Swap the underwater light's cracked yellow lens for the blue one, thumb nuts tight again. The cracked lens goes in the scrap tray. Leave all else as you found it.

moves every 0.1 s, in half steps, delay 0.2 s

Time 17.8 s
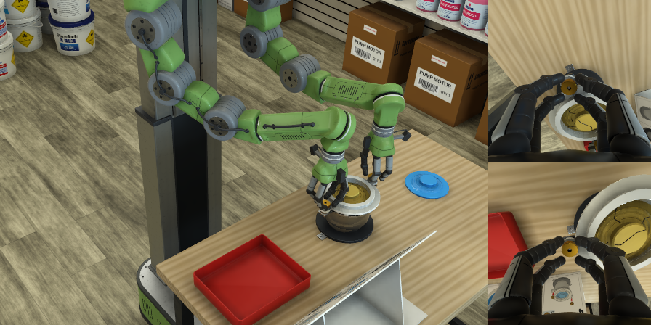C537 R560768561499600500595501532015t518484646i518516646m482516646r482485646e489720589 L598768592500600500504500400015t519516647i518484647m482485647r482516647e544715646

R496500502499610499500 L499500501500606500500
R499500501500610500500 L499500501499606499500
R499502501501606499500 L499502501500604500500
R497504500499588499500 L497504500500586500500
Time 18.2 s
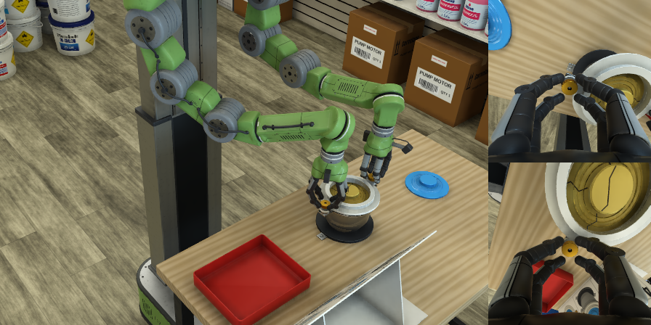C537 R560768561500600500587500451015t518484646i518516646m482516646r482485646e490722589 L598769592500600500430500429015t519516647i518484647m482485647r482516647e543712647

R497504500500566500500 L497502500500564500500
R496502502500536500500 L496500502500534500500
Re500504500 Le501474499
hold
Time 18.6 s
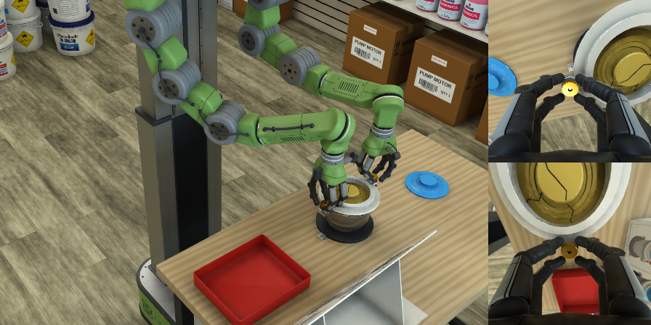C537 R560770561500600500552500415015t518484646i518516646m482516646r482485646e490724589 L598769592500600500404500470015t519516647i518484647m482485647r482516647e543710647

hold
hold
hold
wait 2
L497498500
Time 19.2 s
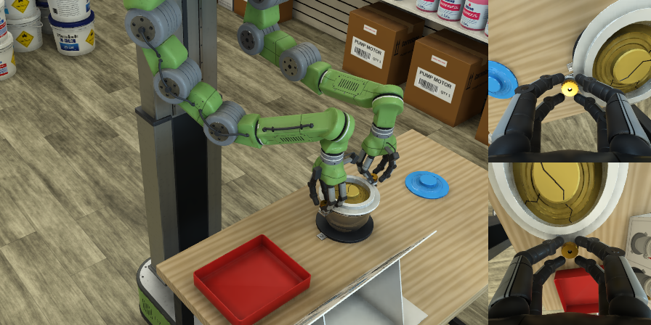C537 R560770561500600500552500415015t518484646i518516646m482516646r482485646e490724589 L598770592500600500404500470015t519515647i518484647m482485647r482516647e543707647

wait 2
Rt500504500i500496500m500496500r500504500 Lt500495500i500505500m500505500r500495500
hold
R497498500500496500500t500504500i500496500m500496500r500505500 L497498500500498500500t500495500i500505500m500505500r500495500
R497498500500494500500t500504500i500496500m500495500r500505500 L497498500500494500500t500495500i500505500m500505500r500495500
R497498500500488500500t500504500i500496500r500505500 L497498500500488500500t500495500i500505500m500505500r500499500
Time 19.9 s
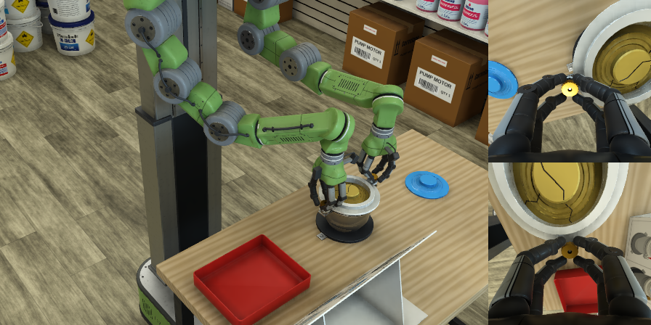C537 R560770561500600500553500415008t518488646i518512646m482512646r482489646e490724589 L598770592500600500405500470006t519511647i518489647m482489647r482512647e543707647

R497498500500478500500t500504500i500496500m500495500r500505500 L497498500500478500500t500495500i500505500m500501500
R497498500501458499500t500504500i500496500m500495500r500505500 L497500500500460500500t500498499i500503499m500505498r500495498
R497500500501438499500t500501500i500499500m500499500r500502500 L497500500500440500500t500495497i500508496m500510495r500489496
R497500500500416500500t500503498i500493497m500494497r500508496 L497498500499418499500t500492495i500512493m500514493r500486494
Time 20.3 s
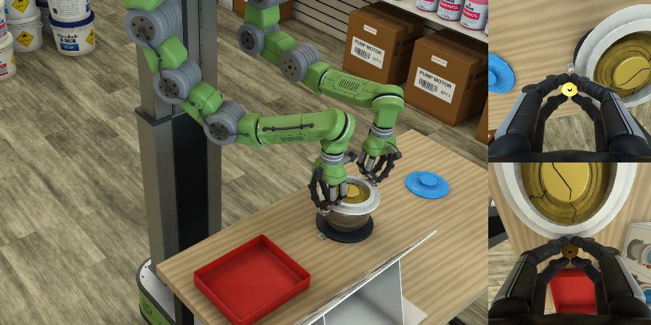C537 R560769561500600500568500427001t519493647i518509647m482508647r482492647e490724589 L598770592500600500412500453000t519506647i518493647m482490647r482510647e543708647

R497498500500400500500t500509496i500485494m500487494r500516493 L499498501499402499500t500491495i500512493m500514493r500487494
R499498501500392500500t500511495i500482492m500483492r500519491 L500496500500396500500t500491495i500513493m500515493r500487493
R499498501500390500500r500518491 L499496499500394500500t500490495i500514493m500516493r500486493
R497498500500392500500t499508496 L499496499500394500500
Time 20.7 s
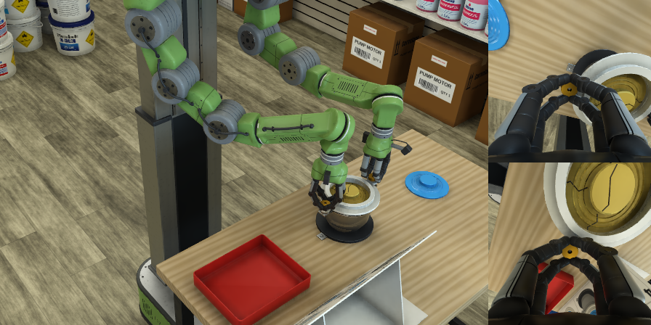C537 R560770561500600500600500490000t519498645i518504645m482504645r482497646e490723589 L598770592500600500463500407000t519506646i518494645m482493646r482505645e543711647

R497498500500392500500i500486493 L500496500500394500500m500515493
R497498500500392500500 L499496501500394500500
R497498500500390500500 L497496500501394499500
R497498500500390500500 L499496499501394499500
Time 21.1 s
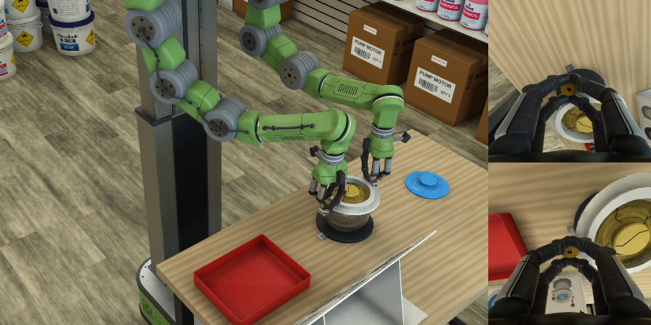C537 R560770561499600500575500567000t519498644i518505646m482503645r482496646e489721589 L598770592500600500542500409000t519506646i518495645m482494646r482505645e544715647

R497498500500392500500r500516492 L497496500500394500500
R497498500501392499500 L497496500500394500500
R497498500501392499500 L497496500500394500500
R497498500500392500500 L497496500500396500500
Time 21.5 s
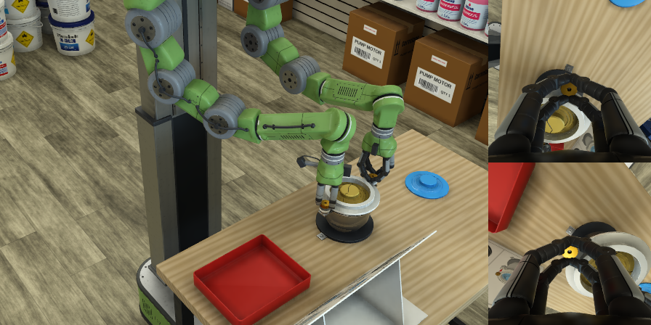C537 R560769561500600500491499600000t519499644i518505646m482503645r482496646e489718590 L598770592500600500598500478000t519505646i518494645m482494646r482505645e544718646

R497498500499390499500 L497496500500394500500
R497498500500390500500m500486493 L499496499500394500500
R497498500500392500500 L499496499500394500500
R497498500500392500500 L499496499500394500500
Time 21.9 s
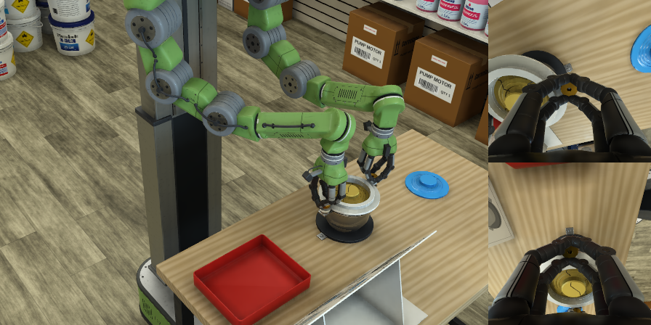C537 R560769561499600500426500568000t519499644i518505646m482503645r482496646e489716590 L598770592500600500589500547000t519506646i518494645m482494646r482505645e545722646

R497498500500392500500r500517491 L499496499500396500500
R497498500501392499500 L499496499500394500500
R497498500501390499500 L499496499500394500500
R497498500500390500500 L499496499500394500500
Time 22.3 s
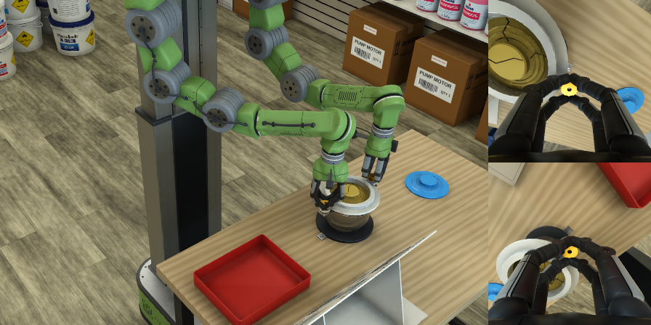C537 R560769561500600500400500492000t519499644i518505646m482503645r482496647e488713590 L598770592499600500527500596000t519506646i518495645m482494646r482505645e545725645

R497498500500392500500 L499496499499394499500
R497498500500392500500 L497496500501394499500
R497498500500390500500 L497496500500394500500
R497498500501390499500 L497496500500394500500
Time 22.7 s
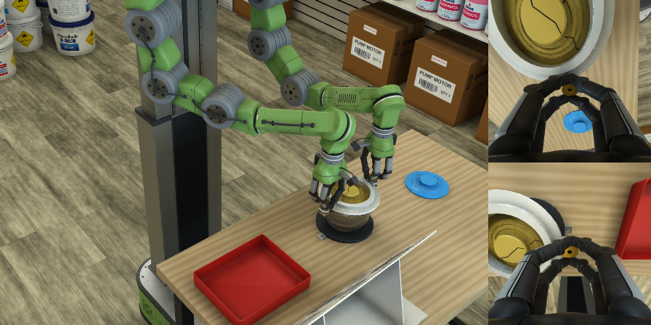C537 R560769561500600500448499415000t519499644i518505646m482503645r482496647e488710590 L598770592500600500441500581000t519504645i518497644m482494646r482505645e545728645

R497498500501396499500 L497496500500398500500t499492496
R497498500500414500500 L497496500500416500500
R497498500500434500500 L497496500500438500500
R497498500500464500500 L497496500499466499500
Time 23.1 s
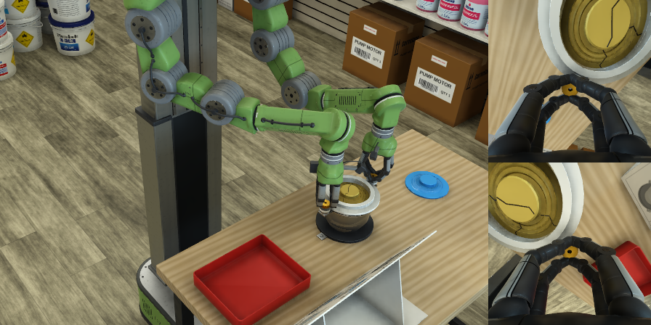C537 R560769561500600500510500401000t519499644i518505646m482503645r482496647e488708590 L598770592500600500404500529000t519504645i518497644m482494646r482505645e546730644

L497496500499488499500t499495498i500507497m500510496r500491496
Lt499494497i500508496m500512495r500490495
R497498500501500499500 Lt499495498i500507497m500510496r500491496
hold
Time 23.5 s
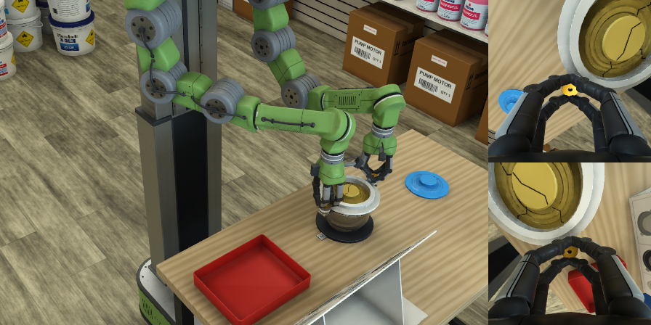C537 R560769561500600500526500403000t519499644i518505646m482503645r482496647e488707590 L598769592500600500401500514000t519504645i518497645m482494646r482505645e546731644

hold
R497496500500508500500m500487493r500517491 L497496500500508500500t500494497
R497494500500518500500t499502499i500490495m500493496r500510494 L497494500500520500500t500498498i500503498m500506497r500495497
R497494500499538499500t499493501i500502498m500504499r500498498 L497492500500538500500t500506500i500494500m500497499r500503499
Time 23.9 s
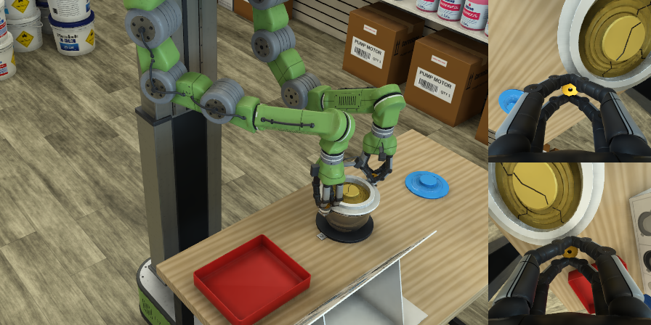C537 R560769561500600501524501403000t519499644i518505646m482503645r482496646e488707590 L598769592500600500401500516000t519504645i518497645m482494646r482506646e546731644

R497492500497558500500t499487502i500510500m500511501r500489500 L497490500500556500500t499512502i500488502m500491501r500509501
R499490501500582500500t499487502i500513501m500512501r500487501 L496490499500580500500t499512502i500488502m500491501r500509501
R497492503500600500500t500489502i500512502m500512502r500487502 L493496502500598500500t499509501m500493501r500507501
R496500502500608500500t500497500i500505501m500505501 L496500502500606500500t500503500r500503500
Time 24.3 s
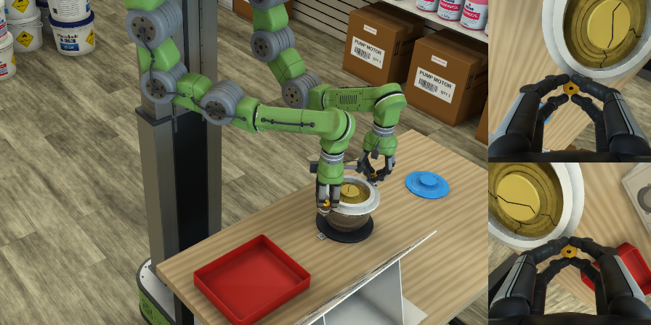C537 R560768561501600500481500402009t518487646i518512646m482511646r482490645e488709590 L598768592500600500417500556010t518513646i518488646m482488646r482513646e546729644

R499500501500610500500i500501500r500498500 L499500501501608499500i500499500
R499500499500610500500t500502500i500499500m500499500r500501500 L500498500500608500500t500499500r500499500
R497500500500610500500r500502500 L499500501500608500500
R496500502500610500500 L499498501500608500500
